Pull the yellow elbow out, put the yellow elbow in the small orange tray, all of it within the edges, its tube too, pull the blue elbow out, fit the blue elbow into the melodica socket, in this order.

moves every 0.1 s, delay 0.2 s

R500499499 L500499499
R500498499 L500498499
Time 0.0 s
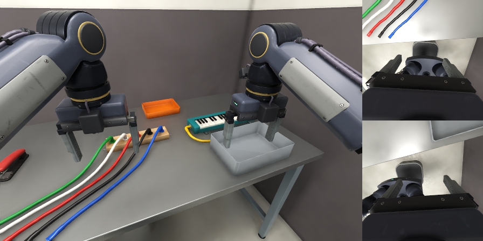C532 R543570339500600500598500522110e572542273 L460566322500600500598500522110e432540257

R500495499e500495500 L500495499e500495500
R499489499e500489500 L500490498e500489499
R499484498e500484500 L500484498e499484499
R500480498e500481500 L499480499e500481500
R500476499e500479501 L499476499e501479502
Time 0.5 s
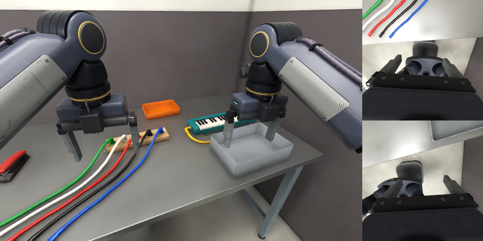C532 R543570339500600500598500522110e572543273 L460566322500600500598500522110e432541257

R500473499e499478503 L500473499e503478502
R500474499e499478502 L500474499e503478500
R500476499e500478501 L500476499e501478500
R499478499e500478500 L500478499e499479500
R500478499e500478500 L500478499e499478500
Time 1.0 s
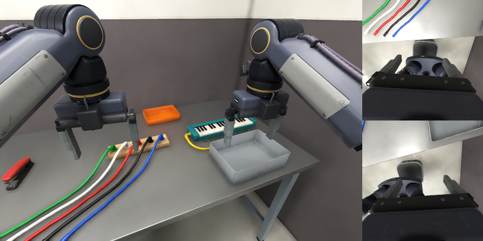C532 R543568339500600500598500522110e572543273 L460564322500600500598500522110e433541258

R499477499e500478500 L500477499e500478500
R500477498e500478500 L499477498e501477499
R500477498e500479500 L499477498e502478499
R500477499e500478500 L500478499e499478501
R500478499e500479500 L500479499e499479501
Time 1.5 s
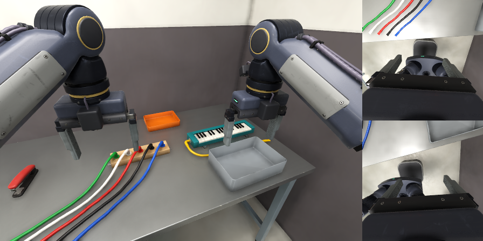C532 R543568339500600500598500522110e572543273 L460564322500600500598500522110e433541258

R499478499e500479500 L499478499e501479500
R500476498e500478500 L500476498e502477499
R500477498e500478500 L500477498e500478500
R500478499e500478500 L500478499e499479501
R499479499e500478500 L499478499e497479502
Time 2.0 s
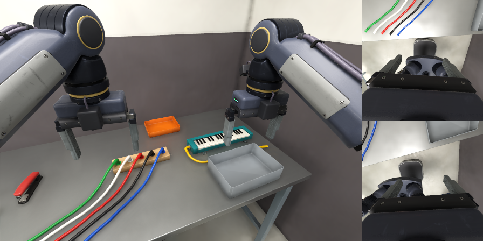C532 R543568339500600500598500522110e572543273 L460564322500600500598500522110e433541257

R499477499e500478500 L500477499e500478500
R500476498e500478500 L500477498e501478499
R500478498e500478500 L500478498e500479500
R500478499e500478500 L500478499e499479501
R500480499e500478499 L499480499e498478501
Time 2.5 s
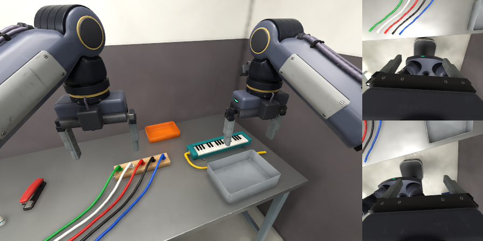C532 R543568339500600500598500522110e572543273 L460564322500600500598500522110e433541258

R500484499e500478497 L499484499e497478498
R500489498e500485498 L499489498e498485498
R499494498e500493500 L500494498e499493500
hold
hold
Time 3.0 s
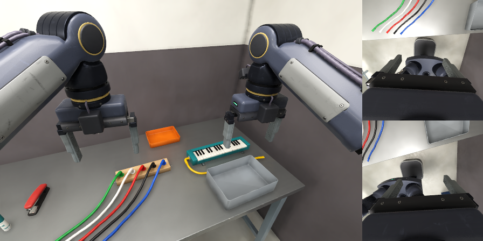C532 R543570339500600500598500522110e572542272 L460566322500600500598500522110e432540257

hold
hold
B502499501
B509497503
B521493508
B534488512
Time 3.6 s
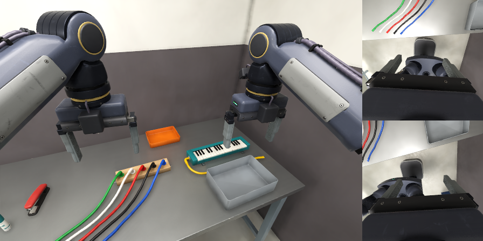C532 R543570339500600500598500522110e572542273 L460566322500600500598500522110e431540258

B545484516
B553482519
B559481522
B562480523
B560480522
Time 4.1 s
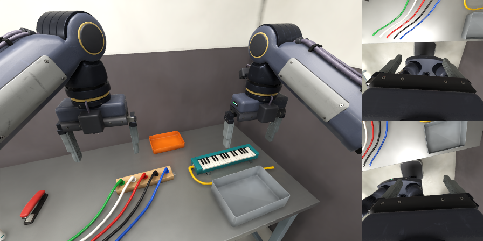C532 R543570339500600500598500522110e572542273 L460566322500600500598500522110e431540258

B558481521
B550483519
B543485516
B531489512
B519494507
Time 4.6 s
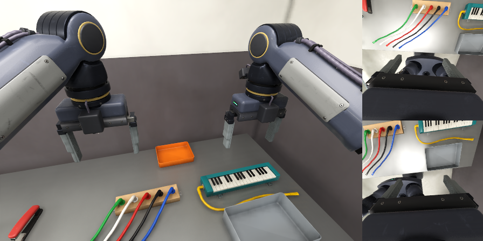C532 R543570338500600500598500522110e572542272 L460566322500600500598500522110e431540256

hold
hold
hold
hold
hold
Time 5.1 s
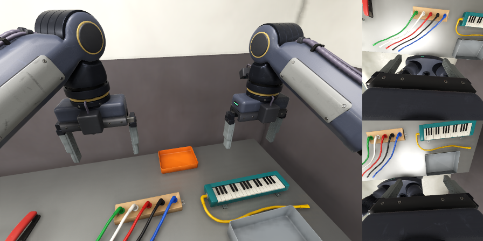C532 R543570338500600500598500522110e572542272 L460566322500600500598500522110e431540257

hold
hold
hold
hold
hold
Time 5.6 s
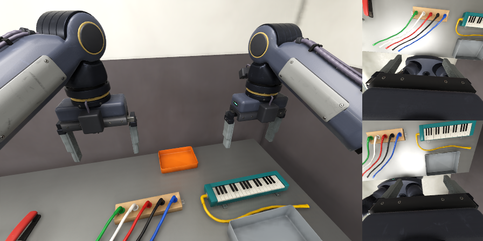C532 R543570339500600500598500522110e572542272 L460566322500600500598500522110e431540257

R499506501501500500460
R497514503502500500460
R494526506504500499460
R492537509506500499460
R492545511507500499460
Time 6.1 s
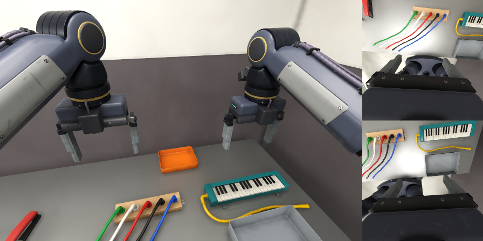C532 R543573339500600501598500522102e572542272 L460566322500600500598500522110e431540257

R491548513507500499460
R491548513507499499465
R490548513507499499500
R490550513508500499500
R490550513508500499500
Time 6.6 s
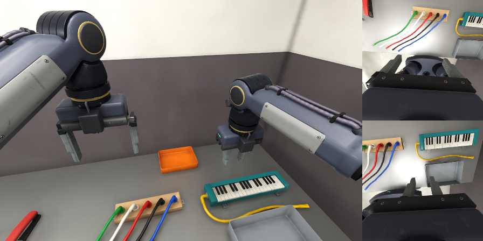C532 R538596346502599512597495522030e573542269 L460566322500600500598500522110e431540257

R491549514508500499500
R491549514507500499500
R490549513507500499500
R490549513508499499500
R490548513508499499500
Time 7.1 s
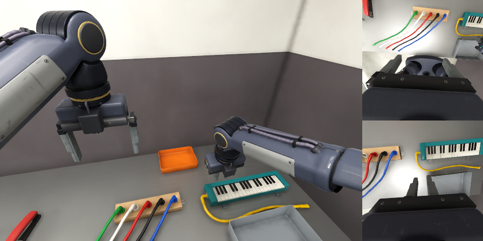C532 R534622354504597525597490521023e571542276 L460566322500600500598500522110e431540257

R490548513507500499500
R490547514507500499500
R491547514508500499500
R493545514507499499500
R495541514505499499500e482517538
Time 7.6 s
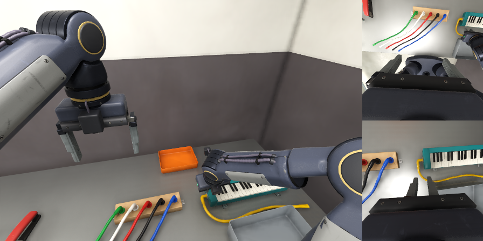C532 R528648361506593537597485521023e566546293 L460566322500600500598500522110e431540257

R499534514
R501530513
R502521509
R501511505
R501504502
